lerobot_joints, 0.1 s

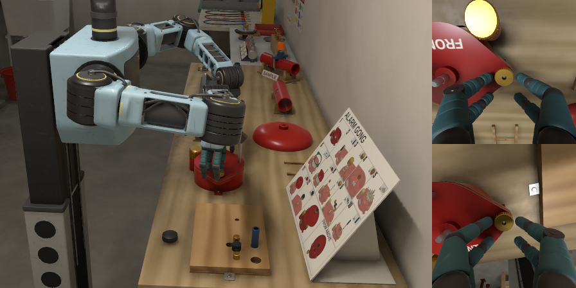R joints 85 9 -100 106 82 -81 -160, 329 51 76, 0 0 -100, -20 -98 0, 34, tips 18 -25 131, 19 25 131, -19 25 131, -19 -25 131. L joints 93 67 -109 128 -100 76 151, 367 230 78, 0 0 -100, 3 100 0, 34, tips 19 25 131, 19 -25 131, -19 -25 131, -19 25 131. Torso joints 772. Base. Camera 340 -1209 733, 0 91 -41, 100 2 4
{"right_j1.pos": 84.8, "right_j2.pos": 8.9, "right_j3.pos": -100.4, "right_j4.pos": 106.3, "right_j5.pos": 81.7, "right_j6.pos": -80.8, "right_j7.pos": -160.1, "right_grip.pos": 31, "right_thumb_x.pos": 18.4, "right_thumb_y.pos": -25.3, "right_thumb_z.pos": 130.9, "right_index_x.pos": 18.6, "right_index_y.pos": 25.1, "right_index_z.pos": 131.2, "right_middle_x.pos": -18.6, "right_middle_y.pos": 25.0, "right_middle_z.pos": 131.2, "right_ring_x.pos": -18.6, "right_ring_y.pos": -24.9, "right_ring_z.pos": 131.0, "left_j1.pos": 92.8, "left_j2.pos": 66.8, "left_j3.pos": -109.5, "left_j4.pos": 128.2, "left_j5.pos": -100.1, "left_j6.pos": 75.8, "left_j7.pos": 151.0, "left_grip.pos": 31, "left_thumb_x.pos": 18.6, "left_thumb_y.pos": 25.5, "left_thumb_z.pos": 130.8, "left_index_x.pos": 18.6, "left_index_y.pos": -25.1, "left_index_z.pos": 131.1, "left_middle_x.pos": -18.6, "left_middle_y.pos": -25.4, "left_middle_z.pos": 130.7, "left_ring_x.pos": -18.6, "left_ring_y.pos": 25.0, "left_ring_z.pos": 130.8, "t1.pos": 771.8, "forward.pos": 0.0, "left.pos": 0.0, "turn_left.pos": 0.0}

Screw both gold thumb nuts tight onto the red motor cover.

{"right_j1.pos": 84.8, "right_j2.pos": 8.9, "right_j3.pos": -100.4, "right_j4.pos": 106.3, "right_j5.pos": 81.7, "right_j6.pos": -80.8, "right_j7.pos": -160.2, "right_grip.pos": 28, "right_thumb_x.pos": 18.4, "right_thumb_y.pos": -22.7, "right_thumb_z.pos": 130.9, "right_index_x.pos": 18.6, "right_index_y.pos": 22.4, "right_index_z.pos": 131.2, "right_middle_x.pos": -18.6, "right_middle_y.pos": 22.4, "right_middle_z.pos": 131.2, "right_ring_x.pos": -18.6, "right_ring_y.pos": -22.3, "right_ring_z.pos": 131.0, "left_j1.pos": 92.8, "left_j2.pos": 66.8, "left_j3.pos": -109.5, "left_j4.pos": 128.3, "left_j5.pos": -100.1, "left_j6.pos": 75.8, "left_j7.pos": 151.0, "left_grip.pos": 29, "left_thumb_x.pos": 18.6, "left_thumb_y.pos": 23.4, "left_thumb_z.pos": 130.8, "left_index_x.pos": 18.6, "left_index_y.pos": -22.4, "left_index_z.pos": 131.0, "left_middle_x.pos": -18.6, "left_middle_y.pos": -23.4, "left_middle_z.pos": 130.7, "left_ring_x.pos": -18.6, "left_ring_y.pos": 22.8, "left_ring_z.pos": 130.8, "t1.pos": 771.8, "forward.pos": 0.0, "left.pos": 0.0, "turn_left.pos": 0.0}
